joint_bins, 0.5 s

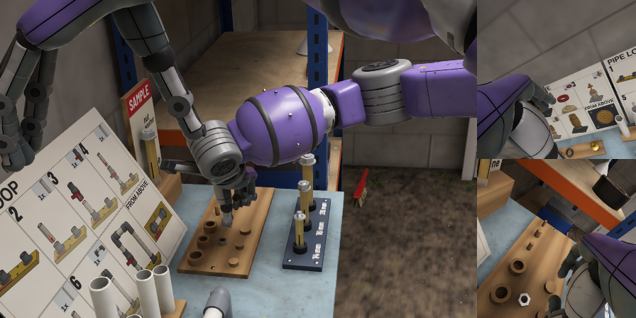R joints 90 54 -72 74 -133 106 -55, 510 -474 55, -1 -1 -100, -34 -94 2, 16, tips 17 25 106, 17 69 108, 7 44 74, -10 40 66. L joints 141 11 -78 63 -104 94 -130, 603 4 448, 0 0 -100, -100 0 0, 96, tips 15 12 123, 21 -106 124, 4 -106 125, -13 -107 122. Torso joints 435. Base. Camera 527 356 597, -4 -89 -45, -99 8 -7

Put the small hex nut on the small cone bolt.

136 93 130 62 128 129 138 43 128 128 128 128 128 128 128 128 128 128 128 128 128 128 128 128 128 128 128 255 128 128 128 128 128 128 128 128 128 128 128 128 128 128 128 128
